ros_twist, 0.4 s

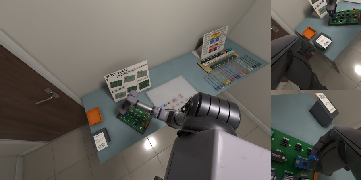R 386 -260 77, 6 -9 -99, 38 92 -6, 11, tips 15 35 124, 22 61 125, 5 60 125, -12 42 56, -28 40 52. L 346 280 370, -23 8 -97, -55 81 20, 96, tips 15 12 123, 26 -105 124, 5 -106 125, -16 -106 122, -40 -102 103. Base. Head -64 60. Camera 189 -59 936, 22 -45 -87, -90 -44 0

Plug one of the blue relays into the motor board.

right_twist: {linear: {x: 0.000, y: 0.000, z: 0.000}, angular: {x: 0.00, y: 0.00, z: 0.00}}
right_gripper: {position: 0.000}
right_thumb: {thumb_x: 0.000, thumb_y: 0.000, thumb_z: 0.000}
right_index: {index_x: 0.000, index_y: 0.000, index_z: 0.000}
right_middle: {middle_x: 0.000, middle_y: 0.000, middle_z: 0.000}
right_ring: {ring_x: 0.000, ring_y: 0.000, ring_z: 0.000}
right_little: {little_x: 0.000, little_y: 0.000, little_z: 0.000}
left_twist: {linear: {x: 0.000, y: 0.000, z: 0.000}, angular: {x: 0.00, y: 0.00, z: 0.00}}
left_gripper: {position: 0.096}
left_thumb: {thumb_x: 0.000, thumb_y: 0.000, thumb_z: 0.000}
left_index: {index_x: 0.000, index_y: 0.000, index_z: 0.000}
left_middle: {middle_x: 0.000, middle_y: 0.000, middle_z: 0.000}
left_ring: {ring_x: 0.000, ring_y: 0.000, ring_z: 0.000}
left_little: {little_x: 0.000, little_y: 0.000, little_z: 0.000}
cmd_vel: {linear: {x: -0.003, y: 0.009}, angular: {z: 0.023}}
head: {pan: 0.00, tilt: 0.00}
